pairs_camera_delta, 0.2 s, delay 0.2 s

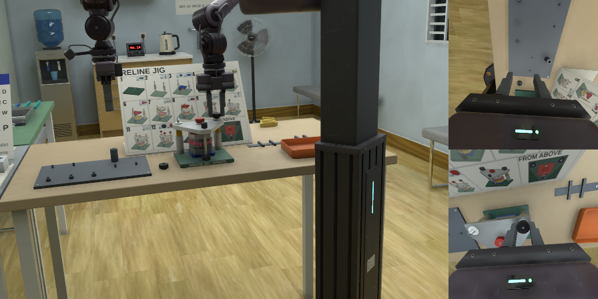R -24 -114 1531, 5 97 25, 98 -9 17, 26. L -315 -121 1360, 6 96 26, -23 -24 94, 44. Base. Camera 413, -5 -97 -26

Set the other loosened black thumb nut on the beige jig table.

R: position x=-1 y=+0 z=+0 rotation rx=-2.2 ry=-50.1 rz=-13.1 grip=-9 | L: position x=+0 y=+0 z=+0 | base forward=+0 left=+0 turn_left=+0.0
